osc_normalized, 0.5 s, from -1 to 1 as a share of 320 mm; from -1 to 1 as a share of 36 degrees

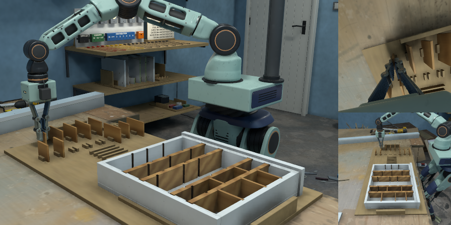R 575 -331 837, 1 0 -100, -100 2 -1, 5. Base. Camera 1201 867 1268, -69 -67 -26, -70 72 1

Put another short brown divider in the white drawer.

[0.000, 0.007, 0.164, 0.000, 0.000, 0.000, 1.00, 0.000, 0.000, 0.000]
